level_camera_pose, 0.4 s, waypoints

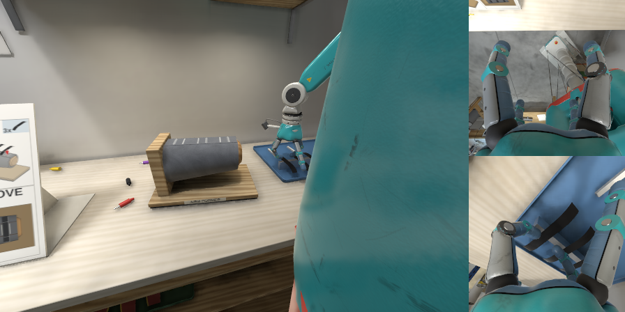R 185 269 516, 0 100 -1, 96 0 26, 29, tips 0 -21 111, 96 0 109, 0 21 111, -96 0 109. L -212 -82 90, 0 100 0, 51 0 86, 126, tips 0 73 123, 73 0 123, 0 -73 123, -73 0 123. Base. Head -59 27. Camera 1178, 0 45 89, 100 0 0
R546567379500600499596500526029t500500500i500500500m500500500r500500500 L447479273500600500551500586126t500500500i500500500m500500500r500500500 B500500500 E500500

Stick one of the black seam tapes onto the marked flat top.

R546571379500600499596500526029
